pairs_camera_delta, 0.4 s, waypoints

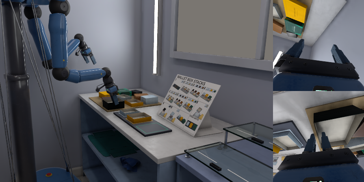R -146 79 1778, 27 90 34, -45 -20 87, 24. L -383 -244 2144, 34 79 51, -69 -16 71, 94. Base. Camera 513, 1 -98 -21

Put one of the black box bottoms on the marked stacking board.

R: position x=+0 y=+0 z=+0 grip=-24 | L: position x=+0 y=+0 z=+0
